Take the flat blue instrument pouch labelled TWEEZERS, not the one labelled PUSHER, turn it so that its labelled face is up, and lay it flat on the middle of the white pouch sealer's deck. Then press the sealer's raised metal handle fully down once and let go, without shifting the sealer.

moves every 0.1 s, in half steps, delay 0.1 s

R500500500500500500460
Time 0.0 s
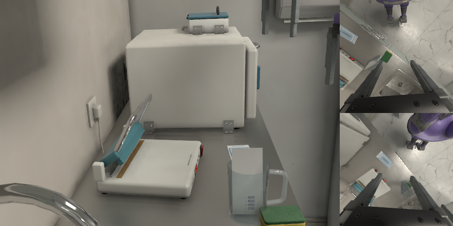C520 R573543521500600500565500424079e651536532 L589558439500600500565500424080e667550458

R497504494500502500460
R492510487498506500460
R484524472498512498461
R473538453496518499500
R462548437493526497500
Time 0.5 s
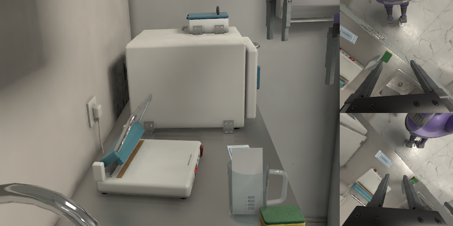C520 R571547516501600499560499420031e652536532 L589558439500600500565500424080e667550458

R457556428491530497500
R457558426491530497500
R457558428491530497500
R459556427491530497500
R457556428492530499500
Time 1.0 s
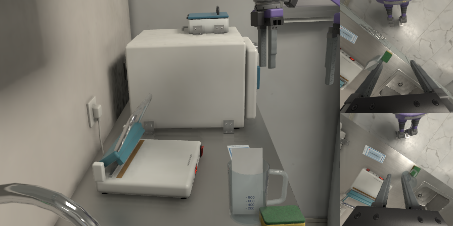C520 R560562497502600492536492407028e648536532 L589558439500600500565500424080e667550458

R457556428492530499500
R457558426490530498500
R456560424490530498500
R455560426491530497500
R460560433494528499500
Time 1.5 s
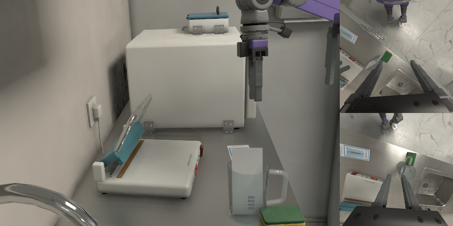C520 R548578477501599484508484402028e640537529 L589558439500600500565500424080e667550458

R467558444494522499500
R480556459496514499500
R488552473498508500500
R496542486498504500500
R499528494
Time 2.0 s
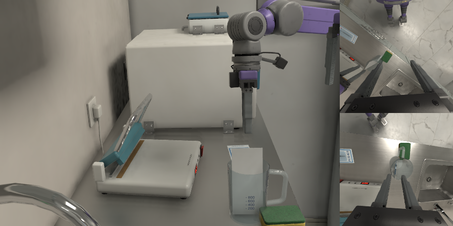C520 R542593465499598481493481402028e634539525 L589558439500600500565500424080e667550458

R500514498
R500506498
hold
hold
hold
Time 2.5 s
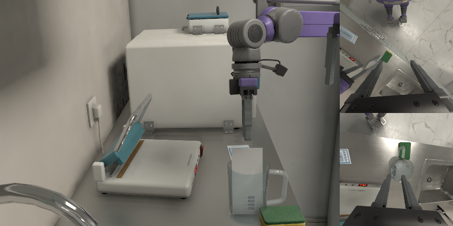C520 R542596465499598480493480402028e634539525 L589558439500600500565500424080e667550458

R500506500
R500512498
R499522496
R501530494
R501534492
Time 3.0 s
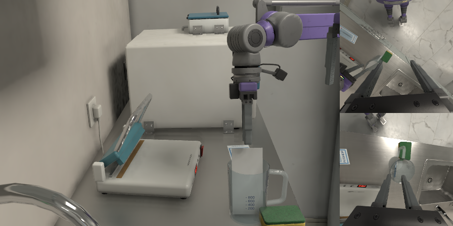C520 R542599464499598480493480402028e634539525 L589558439500600500565500424080e667550458

R499532494500500500488
R499524496
R499514496
R500508498
hold
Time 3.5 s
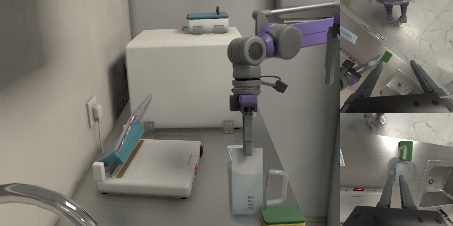C520 R542605462499598480493480402016e634539525 L589558439500600500565500424080e667550458

hold
R500498500500500500484
hold
hold
hold
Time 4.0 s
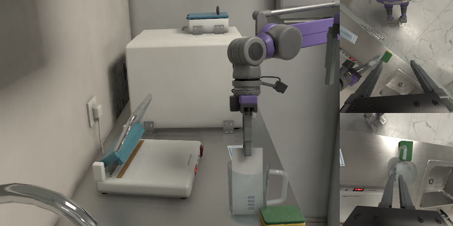C520 R542606463499598480493480402004e634539525 L589558439500600500565500424080e667550458

hold
hold
R500494500
R500486500
R500468502
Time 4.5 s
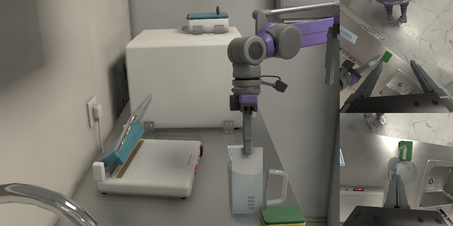C520 R542605462499598480493480402000e634539525 L589558439500600500565500424080e667550458

R502450502500500502500
R504430499501500504500
R506416499501500504500
R510410499501502506500
R512410498499502508500
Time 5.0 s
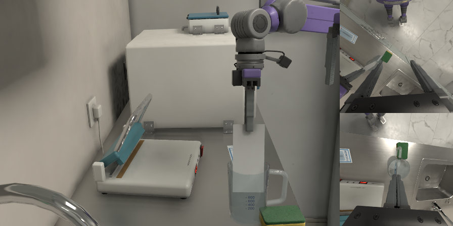C520 R543590463497598480493480402000e634539525 L589558439500600500565500424080e667550458

R512416498499502510500
R512426498501502510500
R510446499
R506466499501500504500
R502484500
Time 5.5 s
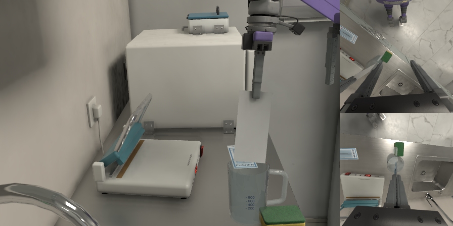C520 R546568462490598481493481402000e634539524 L589558439500600500565500424080e667550458

hold
hold
hold
R497500505502498502500
R494498511505494503500
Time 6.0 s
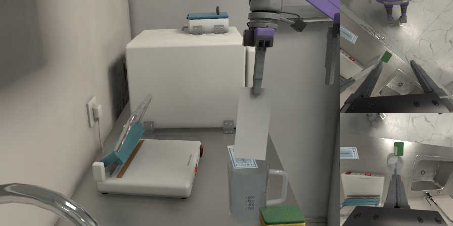C520 R546567462489598482493481402000e634539524 L589558439500600500565500424080e667550458

R489496518509488507500
R484496527516482510500
R481500533520478513500
R477504538522474515500
R477508538522474515500
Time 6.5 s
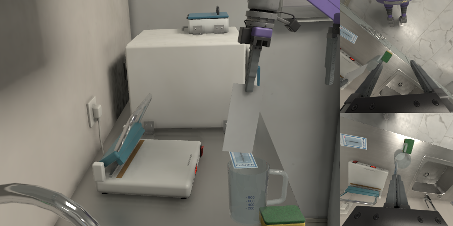C520 R542567469482598492509493401000e633540524 L589558439500600500565500424080e667550458

R477512538522476515500
R477518536522476515500
R477522536522476515500
R477524536523476517500
R477526536523476517500
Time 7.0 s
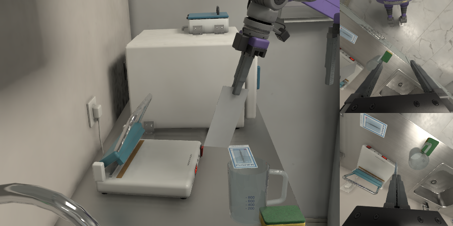C520 R536571479469595506531516406000e638538527 L589558439500600500565500424080e667550458

R477530536524476515500
R475532536524476515500
R475532534522476515500
R477532534522476515500
R477532534522478515500
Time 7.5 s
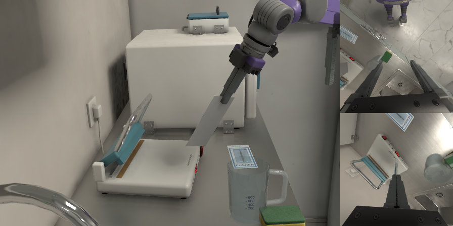C520 R529580488453587517547540422000e645536531 L589558439500600500565500424080e667550458

R477532534522478515500
R474532532522476515500
R472534532522476515500
R472536532523476517500
R472536532525476517500
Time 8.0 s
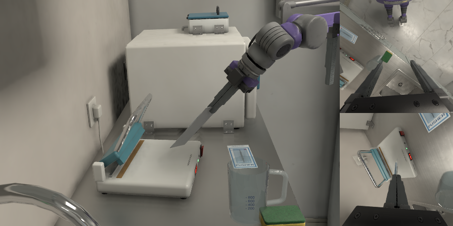C520 R522589497437575521555562444000e651536534 L589558439500600500565500424080e667550458

R470536531524476515500
R466538531522478515500
R464540532522478515500
R460540532522476515500
R452542531520478513500
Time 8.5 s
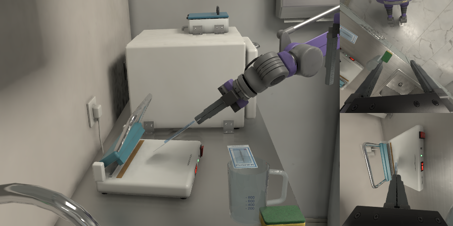C520 R513599506423560521554579472000e653535535 L589558439500600500565500424080e667550458

R444544531518480513500
R437542526516486510500
R438538521511490506500
R447530514
R461520510
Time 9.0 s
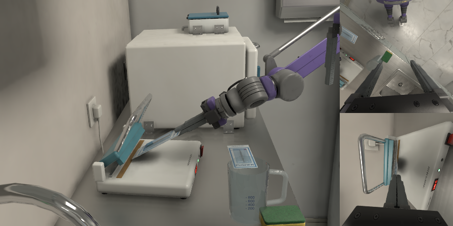C520 R497610513415550517549587491000e642537530 L589558439500600500565500424080e667550458

R475510506
R486506504500500500520
R494502501
hold
hold
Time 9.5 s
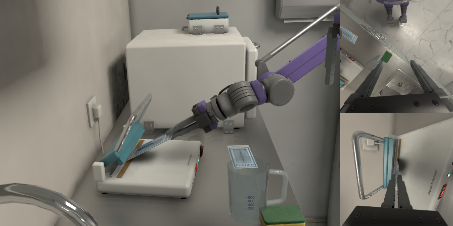C520 R492612514415550516549587491012e635538528 L589558439500600500565500424080e667550458

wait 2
R500502500
R502508500499500494500
R504516499498500488500
R508530499495500482500
R514544498494500475500
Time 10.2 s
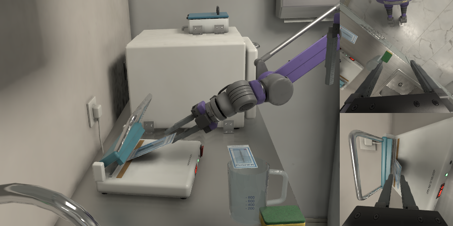C520 R493614514417553516553585490019e635539528 L589558439500600500565500424080e667550458

R518550495494500473500
R519550495494500473500
R520538497497500478500
R522522497498500486500
R525508494
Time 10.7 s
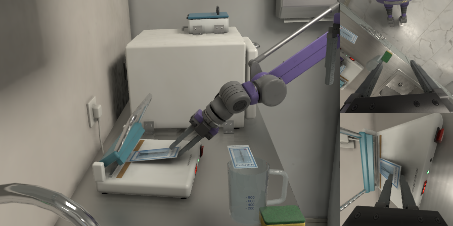C520 R497626513431571513570570487019e631540528 L589558439500600500565500424080e667550458

R525500494
R522498497
R516498498
hold
hold
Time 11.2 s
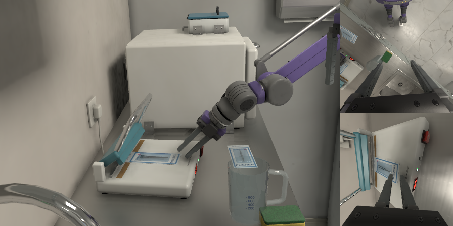C520 R503627512433573513571569486019e635538528 L589558439500600500565500424080e667550458

hold
R498486500
R496468501500500500480
R490444501500500502500
R482426503501500506500
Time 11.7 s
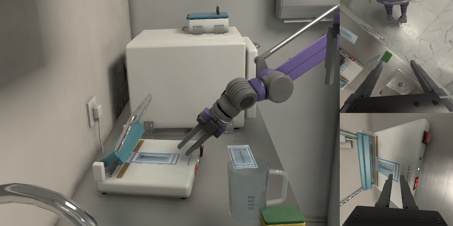C520 R503624512433573513572568486019e636538529 L589558439500600500565500424080e667550458

R473412506501500508500
R465406507501500508500
R459406508501500508500
R457408508501500508500
R453412509501500508500
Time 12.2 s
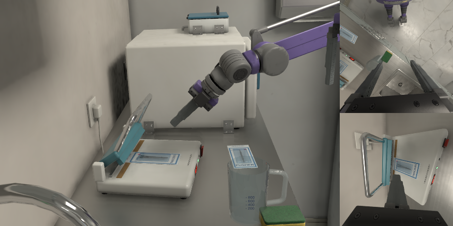C520 R496603513429570514568572487000e639538530 L589558439500600500565500424080e667550458

R445418510501500508500
R435432514501500506500
R429452515501500506500
R427484515
R429514513
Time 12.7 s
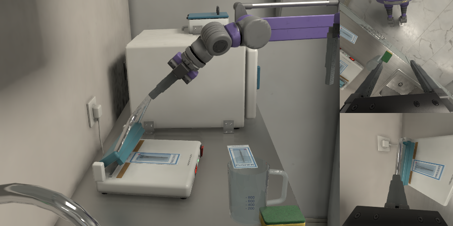C520 R480581516426565514564576487000e628541528 L589558439500600500565500424080e667550458

R437534511
R445542512
R461536508
R474524504
R488510502
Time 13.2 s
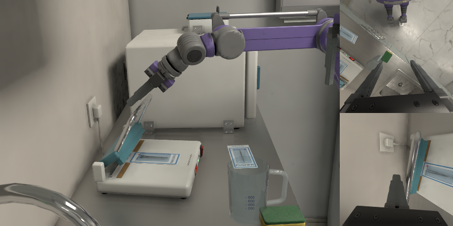C520 R464588519425565514563576487000e614547527 L589558439500600500565500424080e667550458

hold
hold
R506504499
R510510499502500502500
R519516495503500506500
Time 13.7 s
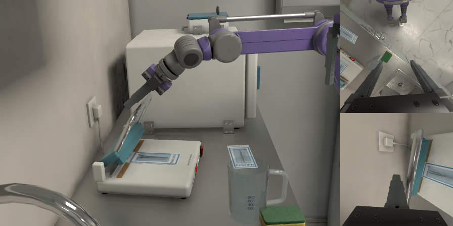C520 R463590519425564514563576487000e613548527 L589558439500600500565500424080e667550458

R529524494501500510500
R537532492502500514500
R539536492503500518500
R535540493505500519500
R533542493505500519500
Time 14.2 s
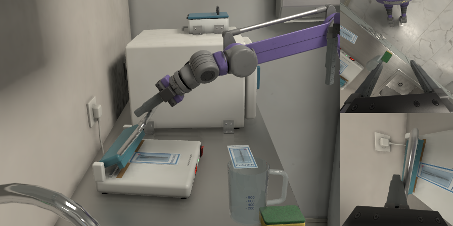C520 R471597518418556516555583489000e622543527 L589558439500600500565500424080e667550458

R527538494502500516500
R521536495502500512500
R516530496501500508500
R512526498501500504500
R508522499500500502500
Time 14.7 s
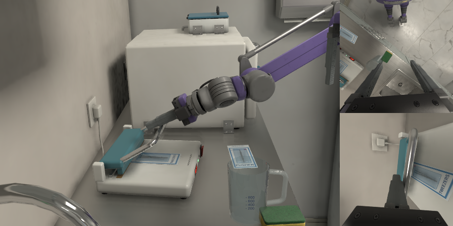C520 R478606516412543517543590492000e626541527 L589558439500600500565500424080e667550458

R506520499
R504516499
R504514499
R502514500
hold
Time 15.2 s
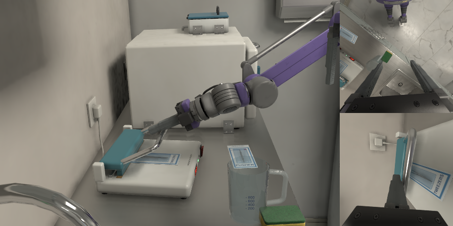C520 R479609516411542517542591492000e626541527 L589558439500600500565500424080e667550458

hold
hold
hold
hold
hold
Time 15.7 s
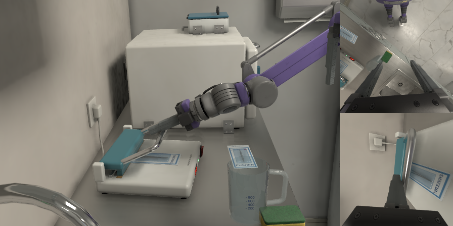C520 R479609516411543517542590492000e626541527 L589558439500600500565500424080e667550458

hold
hold
hold
hold
hold
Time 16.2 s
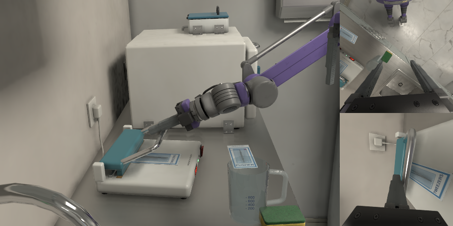C520 R479609516411543517542590492000e626541527 L589558439500600500565500424080e667550458

hold
hold
hold
hold
hold
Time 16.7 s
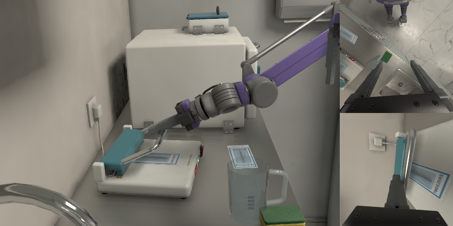C520 R479609516411543517542590492000e626541527 L589558439500600500565500424080e667550458

hold
hold
hold
hold
hold
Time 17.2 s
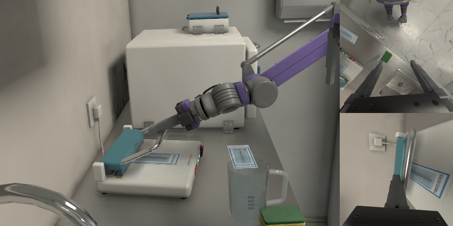C520 R479609516411543517542590492000e626541527 L589558439500600500565500424080e667550458

hold
R498506500
R494496501
R488478502500500498500
R480460503499500494500
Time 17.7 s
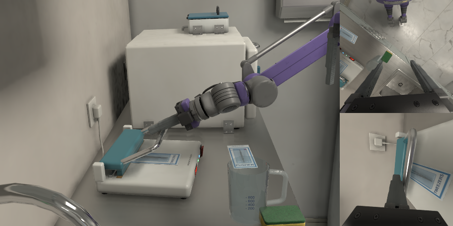C520 R479609516411543517542590492000e626541527 L589558439500600500565500424080e666550458

R475452506499500490500
R471448506498500488500
R469444507498500486500
R467444507496500484500
R473444506496500484500
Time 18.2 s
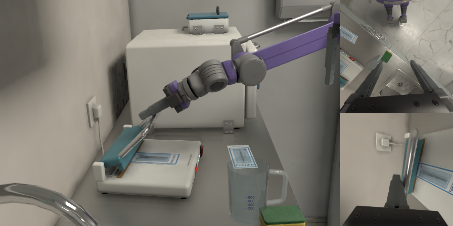C520 R472596517416551516550586491000e624542527 L589558439500600500565500424080e666550458

R484442504498500488500
R504436499499500492500
R522428497499500496540
R536422495500500498540
R541424492500500498540
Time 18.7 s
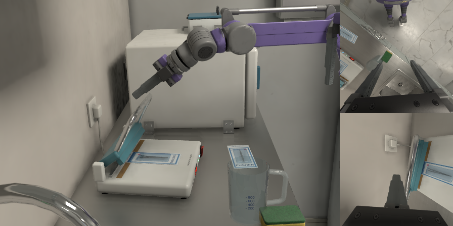C520 R470580518421560515559580489001e622543528 L589558439500600500565500424080e666550458

R541426492500500498540
R539432492500500498540
R529448494500500498535
R518468495
R508486499
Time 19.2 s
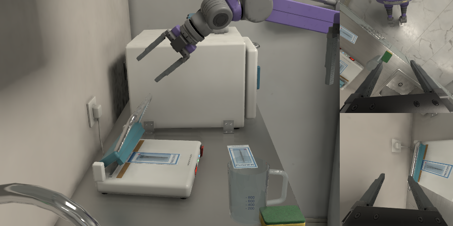C520 R481561516423562515561579488073e628541528 L589558439500600500565500424080e666550458

hold
hold
hold
hold
hold
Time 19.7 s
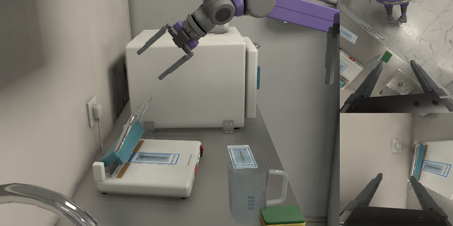C520 R482559516423562515561579488079e628540528 L589558439500600500565500424080e667550458

hold
hold
hold
hold
hold
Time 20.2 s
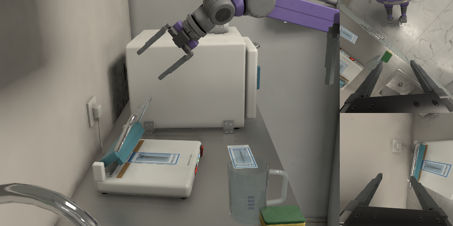C520 R482559516423562515561579488079e628540528 L589558439500600500565500424080e667550458

done
